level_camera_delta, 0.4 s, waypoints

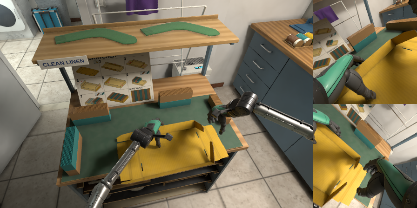R 268 646 456, 6 98 -18, -31 19 93, 60, tips 15 10 124, 21 84 125, 4 84 126, -12 85 121, -28 87 110. L 24 747 476, 27 96 13, -12 16 -98, 96, tips 15 12 122, 21 -105 124, 4 -106 125, -12 -107 122, -28 -104 103. Base. Camera 1643, 0 74 67, 100 -1 0

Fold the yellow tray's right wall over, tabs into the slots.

R524514457551498519501m500500500r500500500l500500500 L500508501502500500500t501496501i500500500m500500500r500500500l500499499 B500500500
